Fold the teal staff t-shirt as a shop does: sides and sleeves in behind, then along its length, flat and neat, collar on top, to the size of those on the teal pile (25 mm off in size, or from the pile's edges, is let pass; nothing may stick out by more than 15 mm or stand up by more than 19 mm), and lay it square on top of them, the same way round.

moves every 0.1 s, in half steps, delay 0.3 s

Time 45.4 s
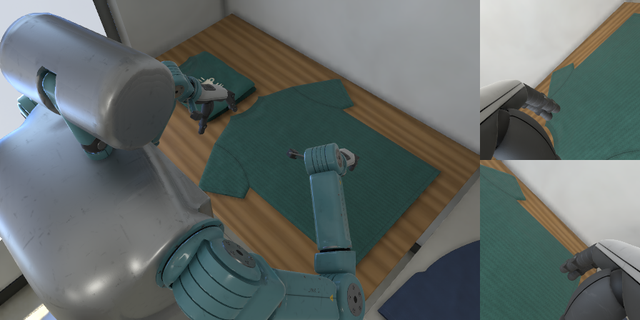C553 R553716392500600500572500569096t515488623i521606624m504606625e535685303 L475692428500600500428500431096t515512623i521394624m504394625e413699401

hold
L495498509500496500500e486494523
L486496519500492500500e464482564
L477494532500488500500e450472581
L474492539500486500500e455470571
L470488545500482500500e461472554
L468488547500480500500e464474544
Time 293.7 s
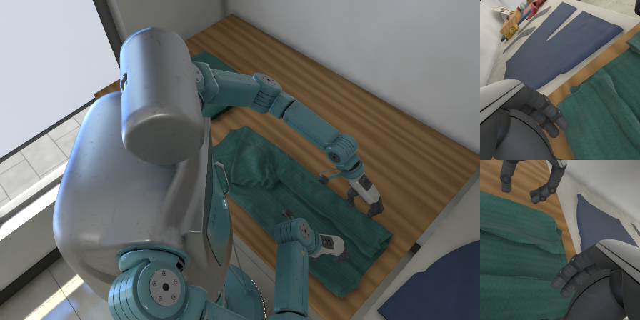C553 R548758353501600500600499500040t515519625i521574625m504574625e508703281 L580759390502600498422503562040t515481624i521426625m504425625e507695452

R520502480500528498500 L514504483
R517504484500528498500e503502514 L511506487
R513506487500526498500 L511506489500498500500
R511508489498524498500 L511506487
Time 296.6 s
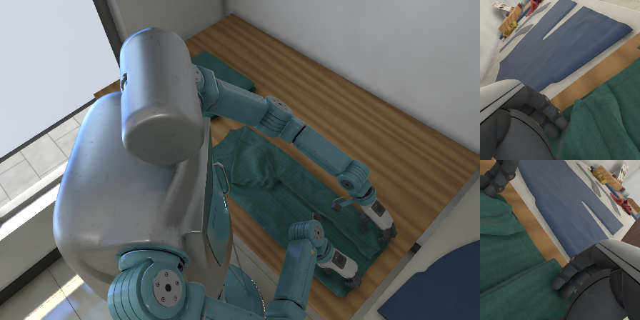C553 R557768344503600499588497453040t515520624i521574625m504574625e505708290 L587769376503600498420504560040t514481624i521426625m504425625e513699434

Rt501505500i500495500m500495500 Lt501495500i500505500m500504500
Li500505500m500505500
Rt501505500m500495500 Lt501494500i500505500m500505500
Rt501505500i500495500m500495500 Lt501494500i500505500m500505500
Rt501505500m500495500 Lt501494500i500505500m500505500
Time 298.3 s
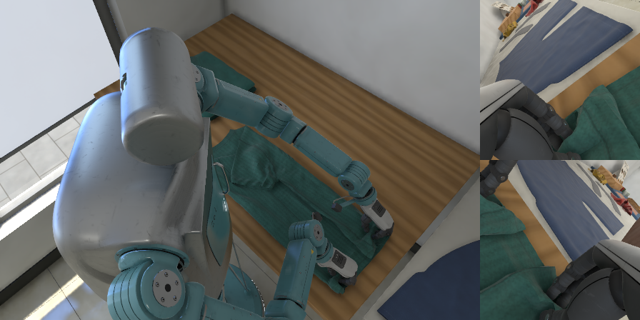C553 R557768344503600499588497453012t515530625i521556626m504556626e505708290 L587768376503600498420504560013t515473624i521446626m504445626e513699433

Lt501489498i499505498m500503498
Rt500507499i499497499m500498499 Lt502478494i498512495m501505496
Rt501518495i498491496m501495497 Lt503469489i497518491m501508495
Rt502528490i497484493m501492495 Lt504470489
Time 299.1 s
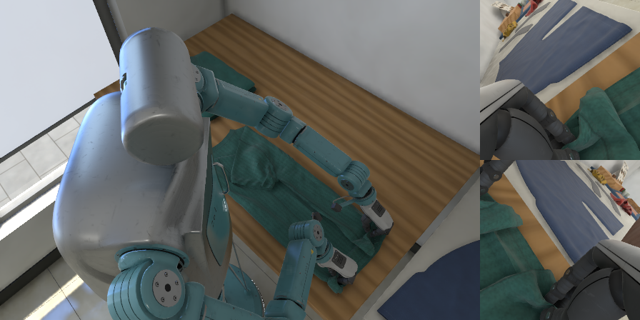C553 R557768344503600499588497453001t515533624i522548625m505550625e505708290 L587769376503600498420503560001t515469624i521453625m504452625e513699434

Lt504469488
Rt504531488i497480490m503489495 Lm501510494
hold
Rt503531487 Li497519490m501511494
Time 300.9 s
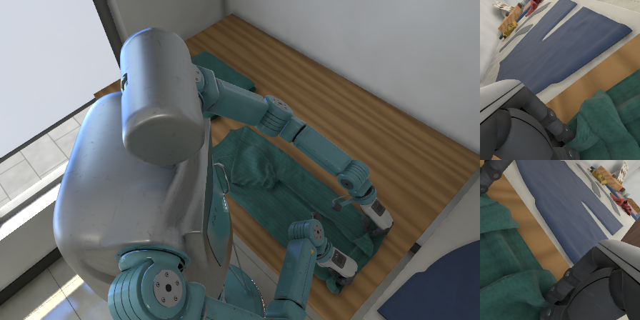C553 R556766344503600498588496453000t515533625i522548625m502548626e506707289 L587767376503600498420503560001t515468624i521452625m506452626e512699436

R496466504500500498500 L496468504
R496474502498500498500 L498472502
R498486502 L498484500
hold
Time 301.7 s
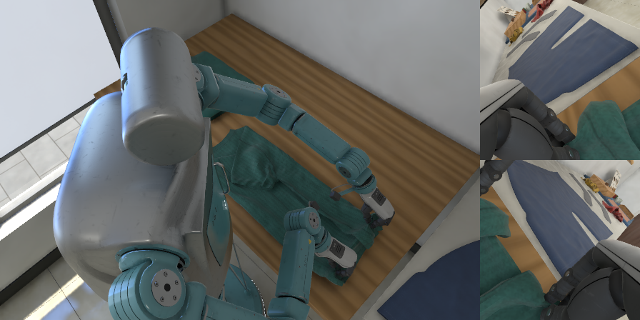C553 R555756346506600496588493454000t515533625i522548625m502548626e508706289 L585756378504600497420505560001t515468624i521452625m506452626e512696442

hold
R498490502500500496500 L498490502500500498500
R494480505497500494500 L494480505498500496500
R491470509495500492500 L493472509498500496500
R489466511495500492500 L491468511496500496500
R489462513495498490500 L489462513496500496500
R487462513495498490500e511490513 L487460515495500494500
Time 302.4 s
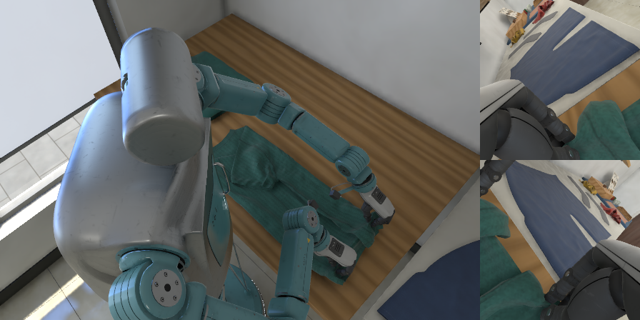C553 R554753346508600495588490454000t515533625i522548625m502548626e508705290 L585753378506600496421507560001t515468624i521452625m506452626e511695445

R483460516495498490500e512488517 L485458515495500494500
R482460522495498490500e500502522 L483460516495500494500
R482462526497496490500e440554540 L485466515495500494500
R483470516495498490500e416570544 L485472515495500494500
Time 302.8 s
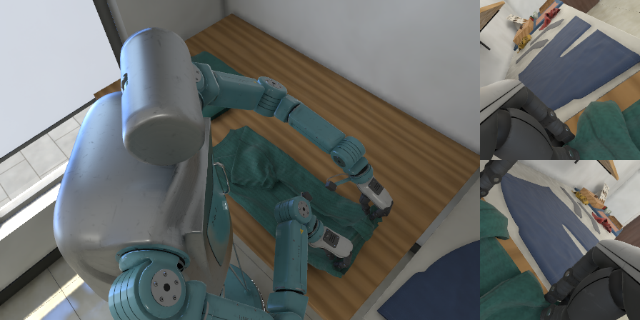C553 R552744349516598492588482455000t515533625i522548625m502549627e510704292 L582744381510599493421512560001t515468624i521452625m506451626e508693452

R485476508493502493500e437546536 L485472515
R485474511493500491500e463522532 L486472517498500496500
R483476516495498492500e465518532 L486472517495500494500
R483478516495498492500e467516529 L486476517
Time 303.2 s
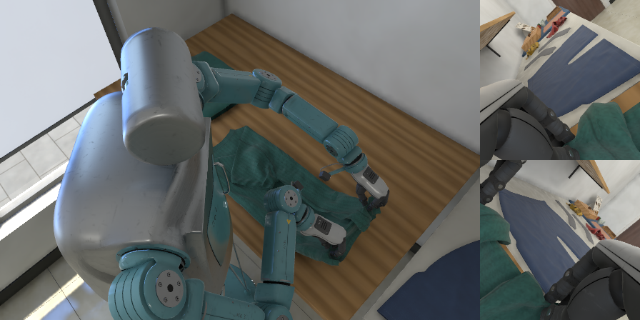C553 R549738353522597489587476457000t515533625i522548625m502549627e498713300 L579738384513599490421517559001t515468624i521452625m506451626e505692458

R487482513497500494500e474512525 L487482513498500496500
hold
hold
hold
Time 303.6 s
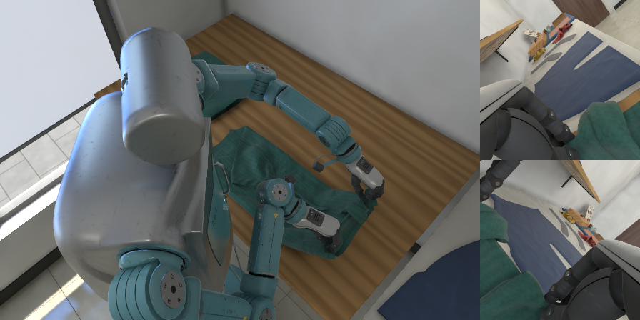C553 R546733356527595486586470459000t515533625i522548625m502549627e492716306 L576733388516598488422520559001t515468624i521452625m506451626e502690463

hold
hold
B499501500
B496504500
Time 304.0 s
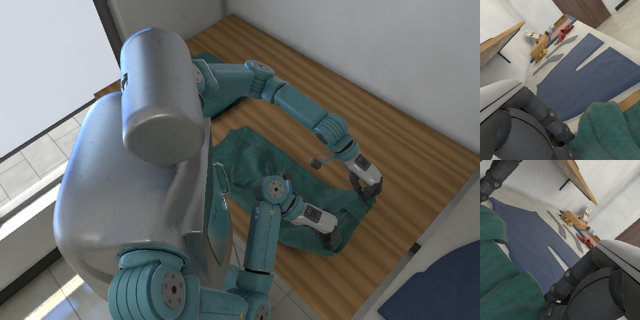C553 R545732356527595486586470458000t515533625i522548625m502549627e492717306 L576732388517598488422521559001t515468624i521452625m506451626e502690463

B490510500
B483517500
B476525500
B470531501
B465536501
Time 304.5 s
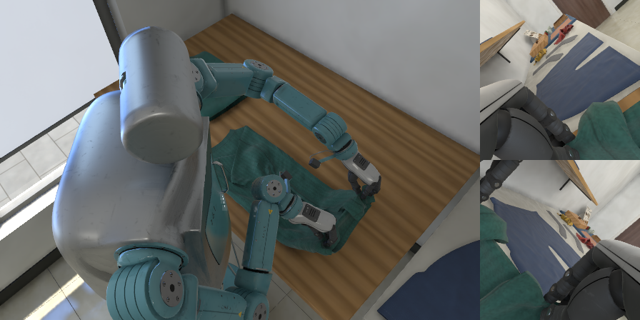C553 R542732360527595487586470458000t515533625i522548625m502549627e488717310 L572733392517598488422521559001t515468624i521452625m506451626e498690467

B461540500
B457544500
B454546500
B453548501
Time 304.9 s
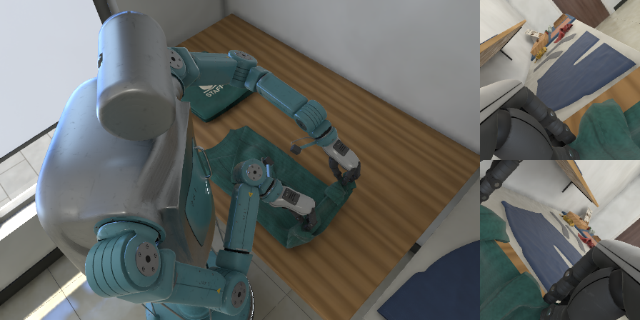C553 R527732375527595486586470458000t515533625i522548625m502549627e473717325 L558732407517598488422521559001t515468624i521452625m506451626e483690483

B453548501
R500500500 L500500500 B453548500
B454547500
B457545501
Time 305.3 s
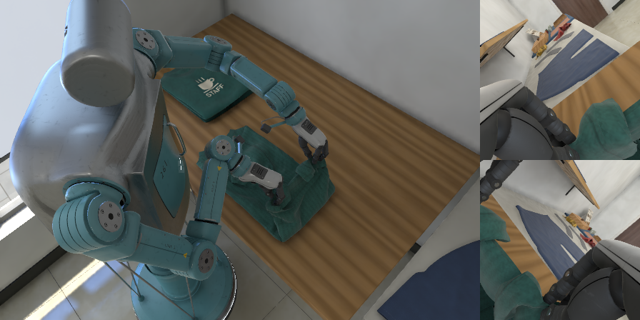C553 R509732394527595486586470459000t515533625i522548625m502549627e453717346 L540732426517598488422521559001t515468624i521452625m506451626e462690504

B460541501
B464536500
B469531500
B475526500
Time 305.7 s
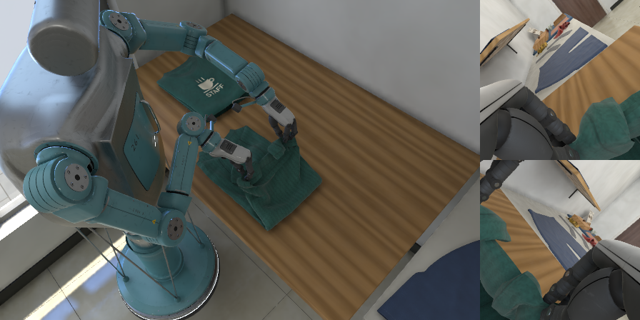C553 R489732414527595486586469459000t515533625i522548625m502549627e434717366 L520732447517598488422521559001t515468624i521452625m506451626e443690523

B481519500
B488512500
B495506500
hold
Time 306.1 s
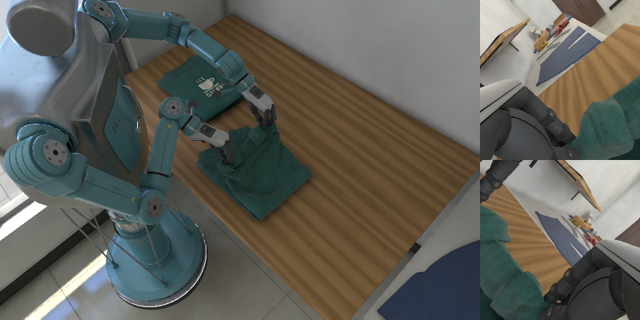C553 R476732427527595486586469459000t515533625i522548625m502549627e422717378 L507732460517598488422521559001t515468624i521452625m506451626e431690535

hold
R500500500
hold
hold
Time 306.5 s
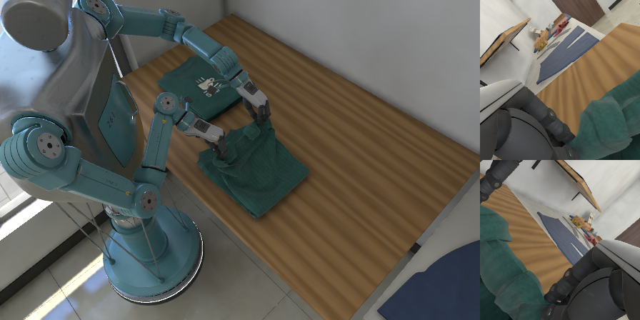C553 R475732429527595486586470459000t515533625i522548625m502549627e421717379 L505733462517598488422521559001t515468624i521452625m506451626e430690536

hold
hold
hold
hold
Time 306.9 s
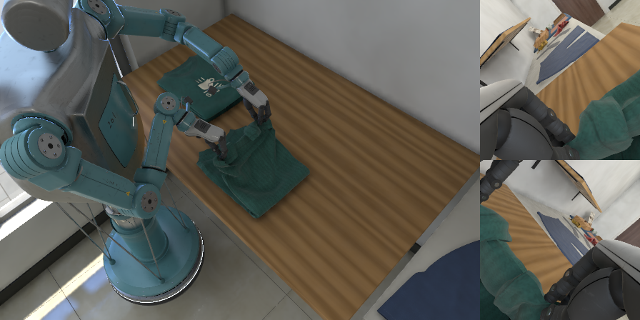C553 R474732429527595486586470459000t515533625i522548625m502549627e421717379 L505732462517598488422521559001t515468624i521452625m506451626e430690536

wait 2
R498508502 L498508502
R496518504e502500496 L494518505
R492526505e499502494 L493526507
R492530505 L493530507
R493534507500498500500 L491534507
R493536509 L491536507
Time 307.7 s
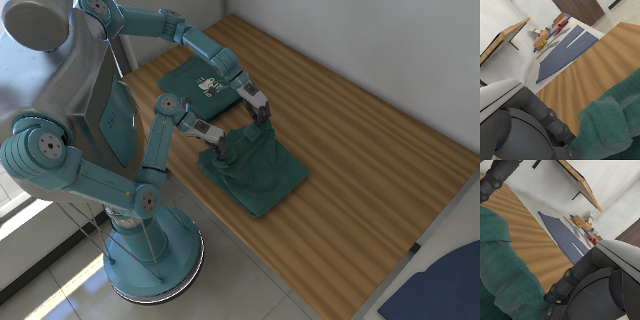C553 R474735430527595486586469459000t515533625i522548625m502549627e421717379 L504735462517598488422521559001t515468624i521452625m506451626e429691537

R493540507 L491540507
R493542507 L493542507
R493542507500498500500 L493544507
R493542507 L495542507
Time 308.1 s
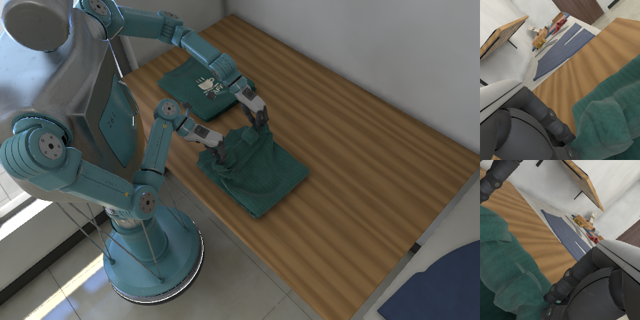C553 R472743432528595487586469459000t515533625i522548625m502549627e418718379 L503743464517598488422521559001t515468624i521452625m506451626e426694537

R494542505502498500500 L494542505
R494540505502498500500 L495540507
R496536502e498500498 L494536505
R496532504500498500500e508496497 L496532504
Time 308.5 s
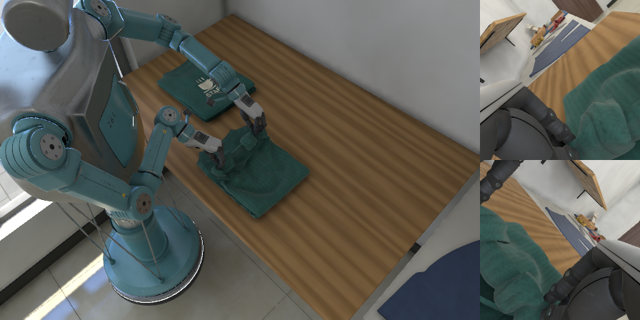C553 R471751433528595487586469460000t515533625i522548625m502549627e415720379 L501751465517598488422521559001t515468624i521452625m506451626e424696536

R498528502e508498499 L498528502
R498524502 L498524502
R498514500 L498514502
hold
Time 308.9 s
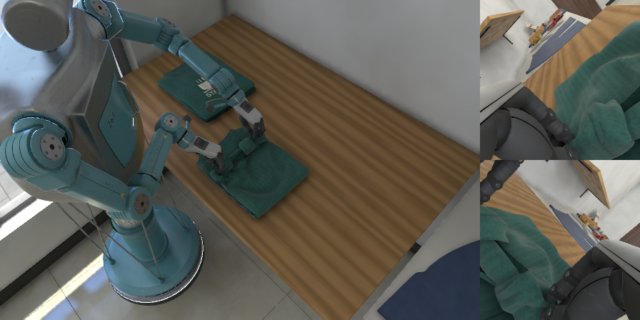C553 R470758434528595488587469461000t515533625i522548625m502549627e415720379 L500758466517598488422521559001t515468624i521452625m506451626e423699535

hold
L500500500
hold
hold
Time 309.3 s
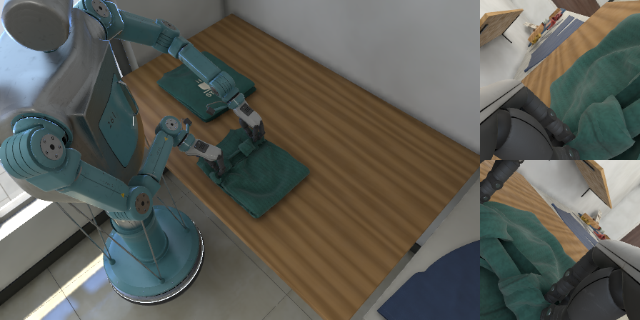C553 R470760434528595488587470461000t515533625i522548625m502549627e415720379 L500760466517598488422521559001t515468624i521452625m506451626e423699534

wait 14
R502500500 L502500498
R504500498 L504500496 B499501500
R507500493 L507500493 B497503500
R509500491 L509500491 B495504500
R511500489 L511500489 B494505500
R515500485 L513500485 B493507500
R518502482 L516500482 B492508500
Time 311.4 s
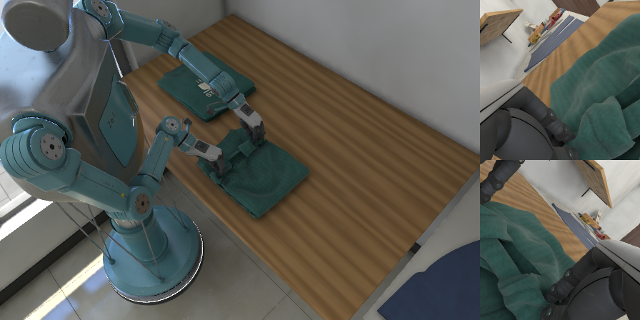C553 R470760433528595488587470461000t515533625i522548625m502549627e414720379 L500760466517598488422521559001t515468624i521452625m506451626e423699534

R520500482 L521500484 B491509500
R520500480 L522500480 B490510500
R522500478 L522500478 B489510500
R524500478 L524500478 B488510500
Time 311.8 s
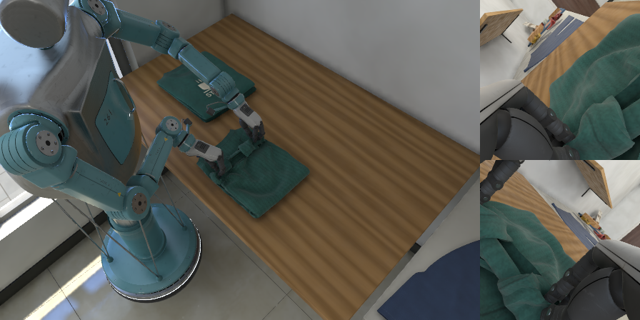C553 R470761434528595488587470461000t515533625i522548625m502549627e412719379 L500761466517598488422521559001t515467624i521452625m506451626e422700534

R524500478 L524500478 B488511500
R524500476 L524500478 B489511500
R524500478 L524500478 B489511500
R522500478 L522500478 B489510500
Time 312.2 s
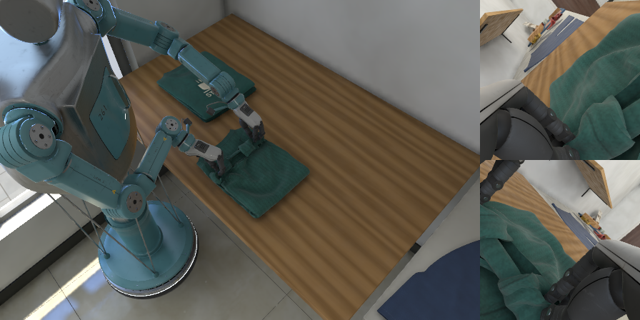C553 R470760433528595488587470461000t515533625i522548625m502549627e408719380 L500761466517598488422521559001t515467624i521452625m506451626e421700533

R520500480 L520498478 B490509500
R518500482e513492485 L518500480 B491509500
R518500482 L519502484 B492508500
R517500484 L517500486 B493507500
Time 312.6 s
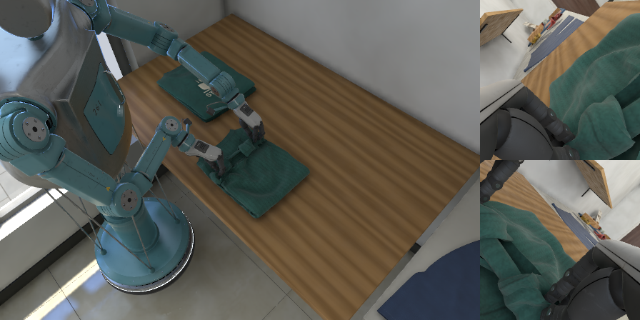C553 R470760434528595488587470461000t515533625i522548625m502549627e405718382 L500760466517598488422521559001t515467624i521452625m506451626e421700532

R513500489 L513500489 B494505500
R509500491 L509500489 B495504500
R505500493 L506500495 B497503500
R504500496
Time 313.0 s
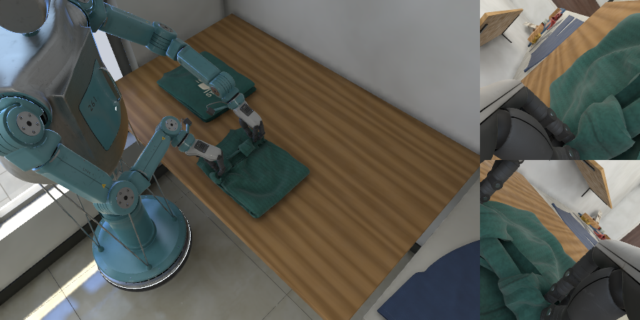C553 R470760434528595488587470461000t515533625i522548625m502549627e404717382 L500760466517598488422521559001t515467624i521452625m506451626e420700531

L502500500
hold
hold
hold
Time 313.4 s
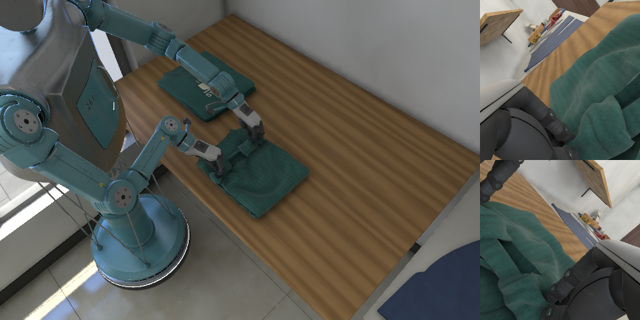C553 R470760434528595488587469461000t515533625i522548625m502549627e403717382 L500760466517598488422521559001t515467624i521452625m506451626e420699531

hold
hold
Rt503530488i497482491m503490494 Lt503472489i497517491m499510494
R500500502500502502500t501514494i499498498m502502497 L498500502500500502500t501487495i499502498m499496498
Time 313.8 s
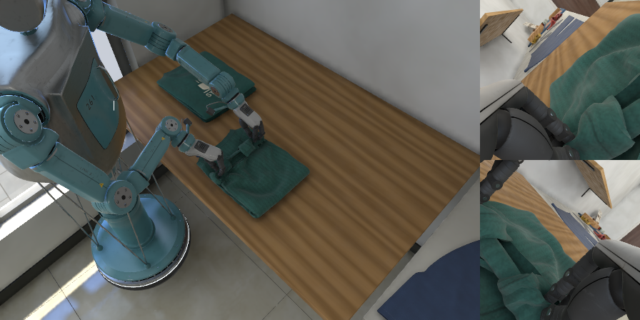C553 R470760433528595488587470461000t515533625i522548625m502549627e403717382 L500760466517598488422521559001t515467624i521452625m506451626e420699531

Rt500492500i500520502m500520500 Lt500508500i500480502m499480500
R500500502500502504500t500481500i500526501m502530501 Lt500519500i501468501m501475500
R498502500t500476500i499530499m501523499 L500502500t500523501i499471500m500478500
R498502502502500502500t500484500i499518499m502515499 L498502502502500502500t500515500i499483498m500484499
R496500502502502504500t500494500i500507499 Lt500505500i499495499m500492500
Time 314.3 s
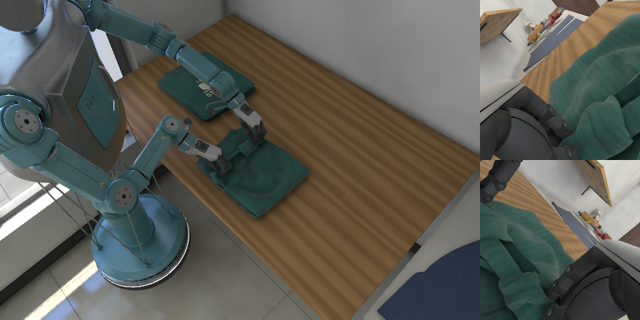C553 R470760434526596488587471460020t515529624i522563627m502565626e404717383 L500760466516598488422520559021t515472624i522436627m504436626e420699531

R496498504502502504500 L496500504
R497500506502502504500m500501500 L496500504500502502500i500501500
R497500506 L494500505
R494500505500502504500 L496498504502500502500
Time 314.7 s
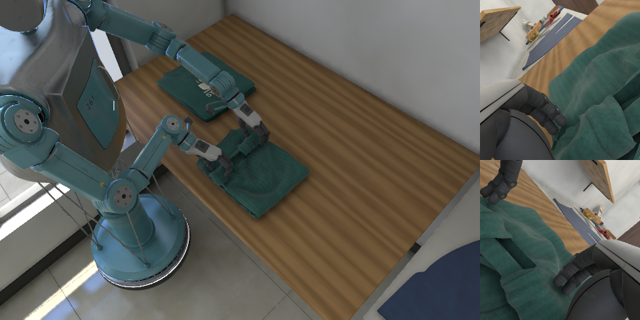C553 R469761434524597489587474459051t515514625i521580625m504579625e403717384 L499761467515598489421519559051t515486624i521420625m504421625e420699531

R494500505502502504500 L494500505
R494500505502502504500 L494500505
R496498504502502504500 L495500507500500502500
R496498504 L496498504
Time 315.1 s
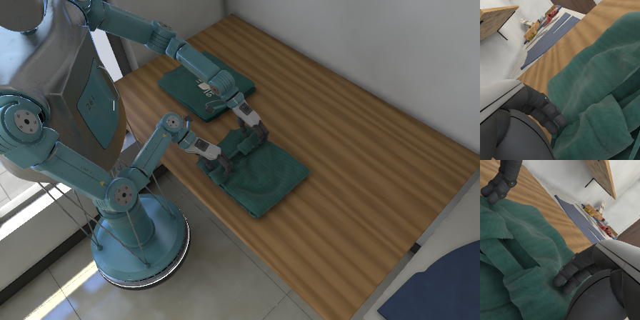C553 R468761435521597490587476457051t515514625i521580625m504579625e403717385 L498760468514598490421518559050t515486624i521421625m504421625e420699532

R496500504502500504500 L496498504
R495500507502500504500 L494500505502500502500
R495498507500502504500 L494498505
R496492504500502504500 L498492502
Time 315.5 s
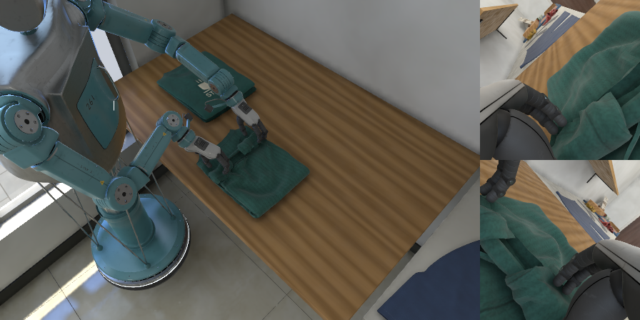C553 R467760436518598491588480456051t515514625i521579625m504579625e403717386 L497760469513599490421517559050t515486624i521421625m504421625e419699534

R500486502502502504500 L498486502
R500482500 L500480502500500502500
R500480500502502502500 L500480502
R500480500500502504500 L500480500
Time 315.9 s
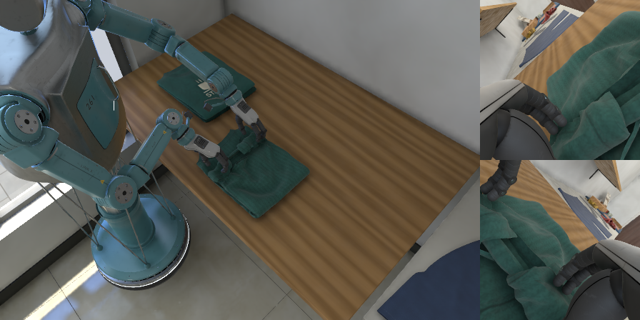C553 R466759437516598492587482455051t515514625i521579625m504579625e403717387 L497758469512599491421515559050t515486624i521421625m504421625e419698535

R500482500 L498484500502500502500
R500488502 L498488500
hold
hold
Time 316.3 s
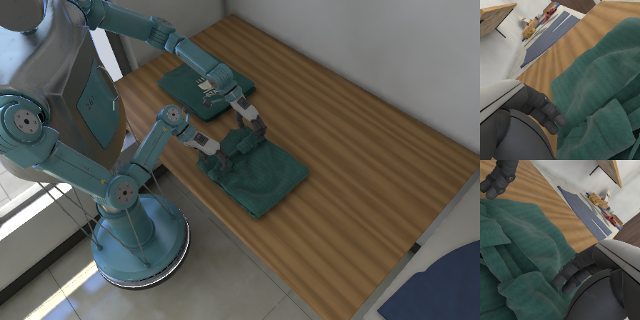C553 R466755437514599492587484454051t515514625i521579625m504579625e404717387 L496755470511599491421514560050t515486624i521421625m504421625e420697536

hold
R500500496502500502500t500495500i500505500m500506500 L502500498500500502500t500506500i500494500m500494500
R501500492504500504500t500489500i500511500m500511500 L501500494502500504500t500511500i500489500m500489500
R503500490503500506500t500484500i500516500m500516500 L501500490504500504500t500516500i500484500m500484500
R503498490503500506500t500482500i500518500m500517500 L501500488504500504500t500518500i500482500m500483500
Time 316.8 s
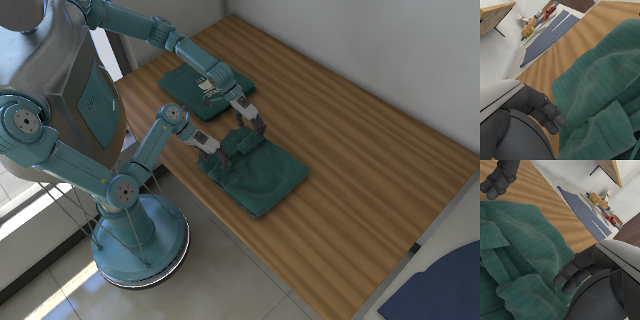C553 R466754437514599492587484454051t515514625i521580625m504580625e404716387 L496754470511599492421514560050t515486624i521421625m504420625e420696536

R503498492503500506500t500483498i500516499m500517500 L501500490502500504500t500517499i500484499m500483500
R501500490503500506500 L501500492502500504500
R501500490503498506500 L501500490502500504500i500496499
R503500490503498506500 L501498490505500506500
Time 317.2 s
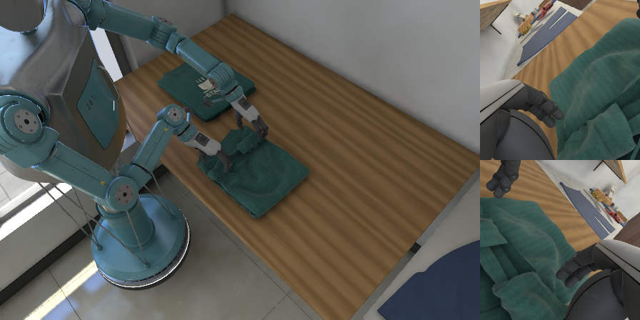C553 R467754435510599495588488454088t515496625i521599626m504598626e404716385 L496754468508600494421510560088t515505625i521401625m504402626e422696534

R503500492505500506500 L501498490505500506500
R503498492505500506500 L501500490502500504500
R501500492503498506500 L501502490502500504500
R503500490503498506500 L501500490502500504500
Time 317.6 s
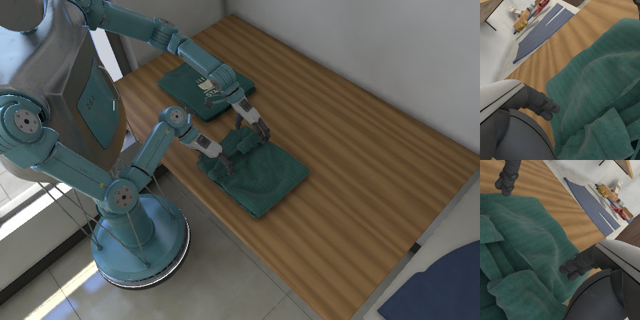C553 R467754433506600497589494454096t515488623i521604625m504606626e405716383 L497754466504600497420505560096t515512623i521394624m504394626e424695531

R503500490503500506500e507494489 L501498492505500506500
R503500492503500506500 L501500492
R501508494 L501508494502500504500
R502516496502500502500 L500518498
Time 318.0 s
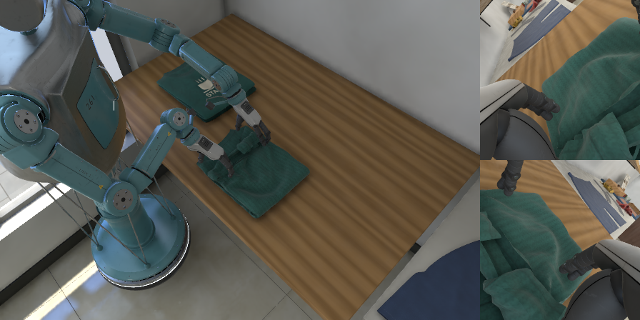C553 R467754431501600499589498455096t515488623i521604625m504606626e405716381 L497754464501600499420501560096t515512623i521394624m504394626e425694528

R500522498 L502522500502500502500
R500522500500500502500 L500524498
R500522500500500502500 L500524500502500502500
R502522500502500504500 L500524502
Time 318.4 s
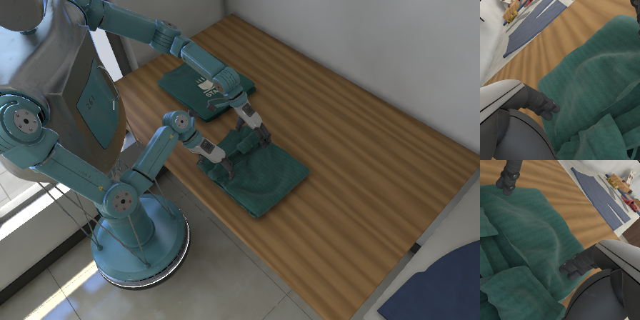C553 R468757431499600501589501455096t515488623i521604625m504606626e405716380 L497757463499600501420499560096t515512623i521394624m504394626e426695526

R502522500 L500522500500500502500
R500520500 L498520500500500502500
R493512507500498500500 L495514507
R485504513 L487506513
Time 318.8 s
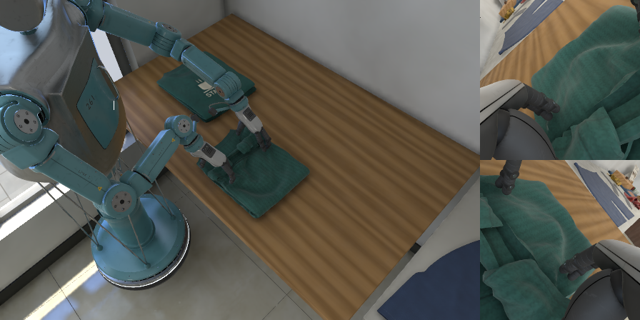C553 R468761431497600501589503455096t515488623i521604625m504606626e404716381 L497761463498600502420498560096t515512623i521394624m504394626e426696523

R482502518500496500500 L484502518
R480502518 L484500518
R479500516500496500500 L484500518
R481500516500496500500 L483500516
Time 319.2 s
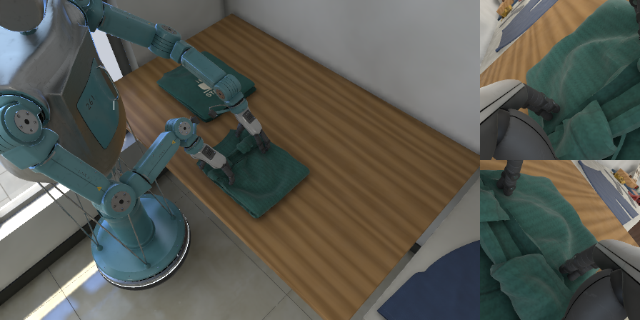C553 R466763432497600501590503456096t515488623i521604625m504606626e403717382 L495764465498600502420497560096t515512623i521394624m504394626e424697525

R481502516500496500500 L483502516
R480502518500496502500 L483502516
R480500518 L484500518
R482500518500496500500 L483500516
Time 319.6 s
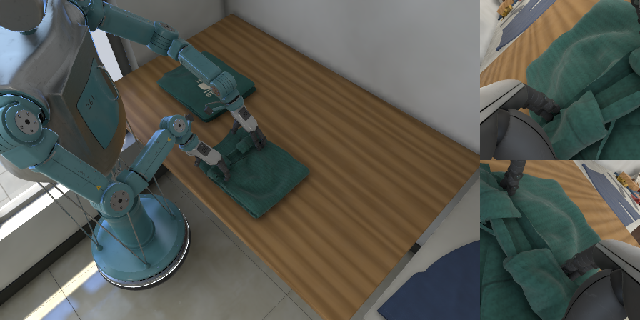C553 R462763436497600501591503458096t515488623i521604625m504606626e401718383 L492764468498600502420497560096t515512623i521394624m504394626e422698530

R481502516 L484500518
R481502516500496500500e498502504 L483502516
R480502518500496500500i500502499e500502504 L484500518
R482500518500496500500 L483500516
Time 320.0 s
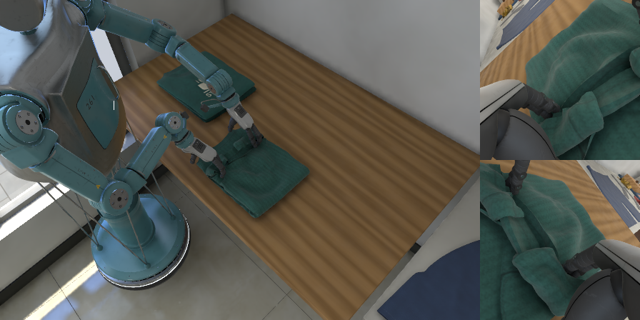C553 R458763439497600501592503461096t515488623i521604625m504607626e400719385 L488764472498600502420497560096t515512623i521394624m504394626e419698535

R481500516500496500500 L484500518e492494523
R481500516 L483502516
R481502514500496502500 L485502515
R485502511500494502500 L487502513502500502500
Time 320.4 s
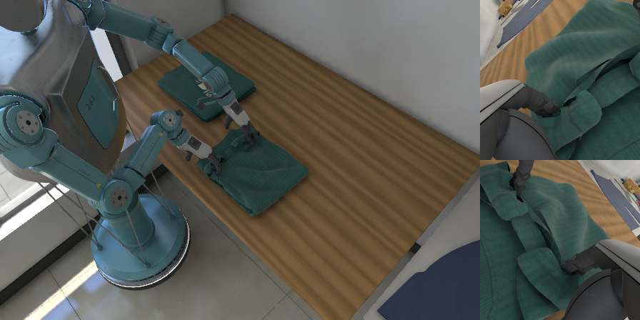C553 R454764443497600501593503463096t515488623i521603625m504607625e399719386 L485764475498600502420497560096t515512623i521394624m504394626e417698539

R487502509500494502500i500503499 L489502513
R487504509500494500500 L489502511
R487504511500494500500i500504499 L487502511
R487502509500494502500m500499500 L487500511
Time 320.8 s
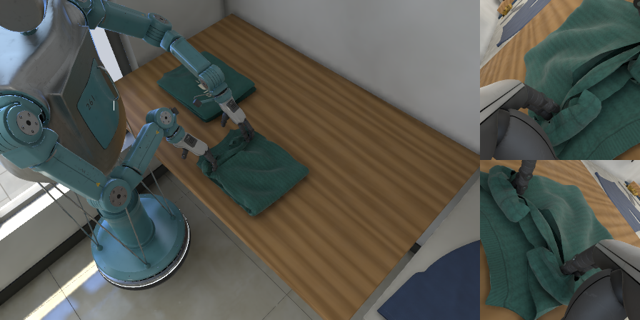C553 R450764445496600501594504466096t515488623i521603625m504607625e398720386 L482764478497600502420496560096t515512623i521394624m504394626e415698542

R487502509502494502500 L487502511500500502500
R487502509502494502500m501498500 L489502511
R487502509500494502500i500499500 L489504513
R489502509500494502500 L489502513
